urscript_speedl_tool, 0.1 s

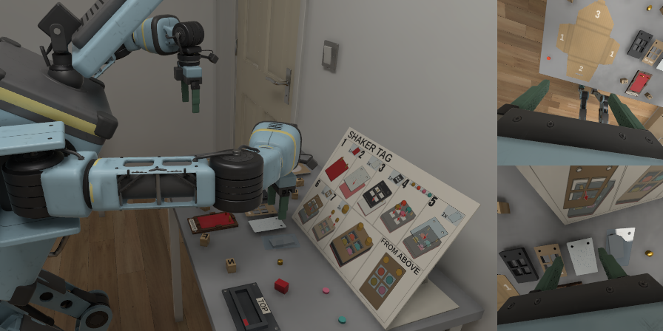R 97 564 920, 0 100 1, 32 1 -95, 66. L -170 367 1205, 0 100 0, 39 0 -92, 110. Base. Camera 622, 2 43 90, 100 -4 0

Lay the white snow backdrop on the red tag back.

speedl(in_tool([0.000, 0.000, 0.033, 0.00, 0.00, 0.00]), a=5) # right
rq_move(101) # right
speedl(in_tool([0.000, 0.000, 0.000, 0.00, 0.00, 0.00]), a=5) # left
rq_move(0) # left
set_base([0.000, 0.000, 0.00])
